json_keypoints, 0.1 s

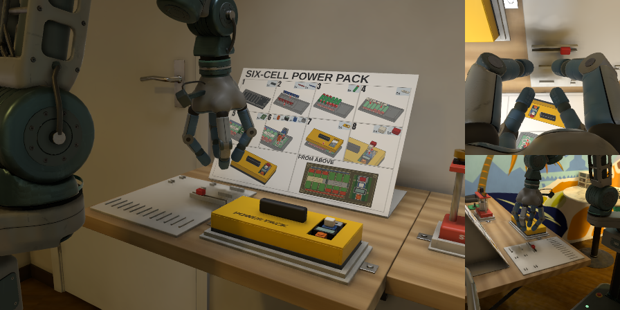R 497 -278 904, 13 -4 -99, 90 44 10, 40, tips 0 -29 158, 30 0 158, 0 29 157, -29 0 158. Base. Camera -248 -485 1095, 94 23 -24, 24 -97 2
{"arm": {"points": [482.2, -272.7, 1022.5, 470.7, -290.7, 900.7, 524.0, -264.7, 906.5], "thumb": [0.0, -29.5, 157.6], "index": [29.9, 0.0, 157.9], "middle": [0.0, 29.1, 157.1], "ring": [-29.2, 0.0, 157.6]}, "base": [0.0, 0.0, 0.000]}

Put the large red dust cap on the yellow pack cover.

{"arm": {"points": [502.3, -243.8, 1006.9, 489.5, -261.3, 885.2, 542.5, -235.6, 890.3], "thumb": [0.0, -29.4, 157.7], "index": [29.8, 0.0, 157.7], "middle": [0.0, 29.2, 157.1], "ring": [-28.7, 0.0, 157.7]}}
